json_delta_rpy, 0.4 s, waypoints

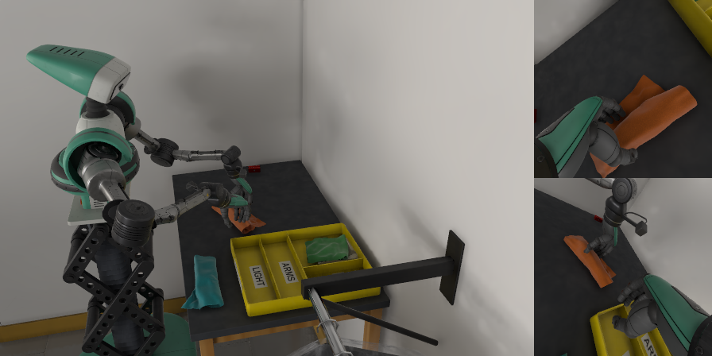R 412 -156 131, 6 8 -100, 71 70 10, 26, tips 15 26 124, 21 68 125, 4 67 125, -13 68 122, -28 69 109. L 449 71 45, -45 -11 -88, -86 -22 47, 62, tips 15 -8 124, 21 -85 125, 4 -85 125, -13 -86 122, -28 -88 109. Base. Camera 246 -1619 1069, 17 87 -47, 98 -20 -3

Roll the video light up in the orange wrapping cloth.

{"right": {"position": {"x": -0.1, "y": 0.0, "z": 0.2}, "thumb": {"thumb_x": -0.5, "thumb_y": -0.8, "thumb_z": 0.5}, "index": {"index_x": 0.0, "index_y": 0.1, "index_z": -0.4}, "middle": {"middle_x": 0.1, "middle_y": 0.5, "middle_z": 0.6}, "ring": {"ring_x": 0.0, "ring_y": 0.1, "ring_z": 0.0}, "little": {"little_x": 0.0, "little_y": 0.1, "little_z": 0.0}}, "left": {"position": {"x": -13.9, "y": -3.2, "z": 4.0}, "rotation": {"roll": 7.2, "pitch": -25.7, "yaw": 0.8}, "thumb": {"thumb_x": 0.3, "thumb_y": -0.7, "thumb_z": -0.1}, "index": {"index_x": 0.0, "index_y": 0.1, "index_z": 0.0}, "middle": {"middle_x": -0.2, "middle_y": -0.4, "middle_z": -0.1}, "ring": {"ring_x": 0.0, "ring_y": -0.2, "ring_z": 0.0}, "little": {"little_x": -0.3, "little_y": 0.5, "little_z": 0.2}}, "base": {"forward": -0.1, "left": 0.1, "turn_left": 0.0}}
